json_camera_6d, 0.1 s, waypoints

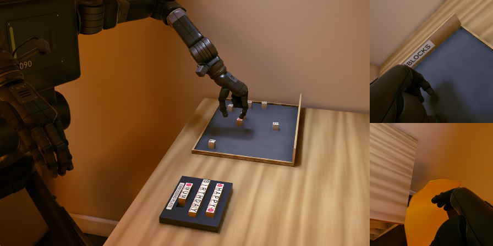R -252 59 789, 0 91 41, 81 24 -54, 96, tips 15 -12 123, 21 106 124, 4 106 125, -13 107 122, -28 104 102. L 156 -28 1404, 1 89 46, -96 -11 25, 22, tips 15 -21 124, 15 -72 125, 6 -44 74, -10 -40 66, -22 -39 59. Base. Camera 619, 0 -91 -41
{"right": {"position": [-0.252, 0.059, 0.789], "rotation": [0.592, -0.326, 0.737, 0.806, 0.243, -0.540], "gripper": 0.096, "thumb": [0.015, -0.012, 0.123], "index": [0.021, 0.106, 0.124], "middle": [0.004, 0.106, 0.125], "ring": [-0.013, 0.107, 0.122], "little": [-0.028, 0.104, 0.102]}, "left": {"position": [0.156, -0.028, 1.404], "rotation": [-0.278, 0.441, -0.853, -0.960, -0.115, 0.254], "gripper": 0.022, "thumb": [0.015, -0.021, 0.124], "index": [0.015, -0.072, 0.125], "middle": [0.006, -0.044, 0.074], "ring": [-0.010, -0.040, 0.066], "little": [-0.022, -0.039, 0.059]}, "base": [0.000, 0.000, 0.000]}

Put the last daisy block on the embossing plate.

{"right": {"position": [-0.252, 0.059, 0.789], "rotation": [0.592, -0.326, 0.737, 0.806, 0.242, -0.540], "gripper": 0.096, "thumb": [0.015, -0.012, 0.123], "index": [0.021, 0.106, 0.124], "middle": [0.004, 0.106, 0.125], "ring": [-0.013, 0.107, 0.122], "little": [-0.028, 0.104, 0.102]}, "left": {"position": [0.166, -0.043, 1.437], "rotation": [-0.278, 0.421, -0.863, -0.960, -0.114, 0.254], "gripper": 0.022, "thumb": [0.015, -0.021, 0.124], "index": [0.015, -0.072, 0.125], "middle": [0.006, -0.044, 0.074], "ring": [-0.010, -0.040, 0.066], "little": [-0.022, -0.039, 0.059]}, "base": [0.000, 0.001, 0.000]}
